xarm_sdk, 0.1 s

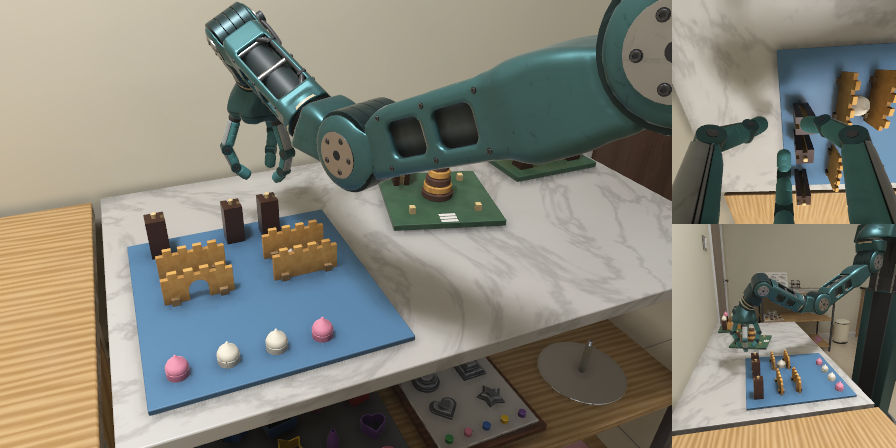R 679 -5 114, 1 -1 -100, -67 75 -1, 45, tips 0 -31 152, 27 15 152, -26 15 152. Base. Camera -66 398 514, 69 -51 -52, -60 -80 0
arm.set_servo_cartesian([678.8, -5.2, 113.5, -179.4, 0.1, -138.2])
arm.set_gripper_position(257)
arm.move_thumb(0.0, -30.7, 152.5)
arm.move_index(26.8, 15.5, 152.5)
arm.move_middle(-26.3, 15.2, 152.3)
base.move(0.0, 0.0, 0.0)

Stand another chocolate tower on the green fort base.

arm.set_servo_cartesian([670.6, 45.2, 112.9, -179.6, -0.2, -136.0])
arm.move_thumb(0.0, -31.0, 152.4)
arm.move_index(27.0, 15.3, 152.4)
arm.move_middle(-25.8, 14.4, 152.2)
